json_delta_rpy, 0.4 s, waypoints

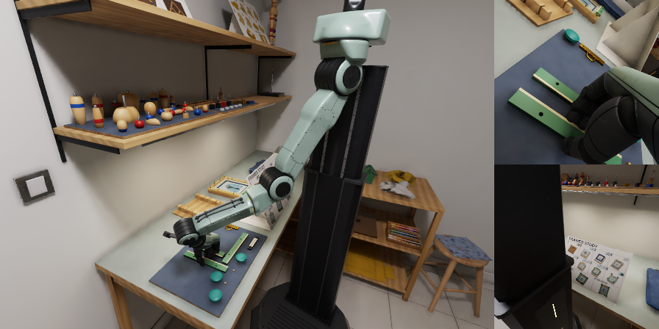R 405 -318 29, 1 0 -100, -98 -19 -1, 21, tips 19 35 149, 31 75 150, 8 75 150, -13 49 74. Base. Camera 899 230 741, -76 -54 -38, -59 81 3

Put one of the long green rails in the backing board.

{"arm": {"position": {"x": -16.4, "y": -16.8, "z": 34.3}, "rotation": {"roll": 0.1, "pitch": 0.0, "yaw": 0.0}, "grip": 0.06, "thumb": {"thumb_x": 1.4, "thumb_y": 12.2, "thumb_z": -3.0}, "index": {"index_x": -1.0, "index_y": -6.1, "index_z": -1.7}, "middle": {"middle_x": 0.4, "middle_y": -4.5, "middle_z": -1.0}, "ring": {"ring_x": 0.0, "ring_y": 1.3, "ring_z": -4.4}}, "base": {"forward": -0.2, "left": 0.0, "turn_left": 0.0}}
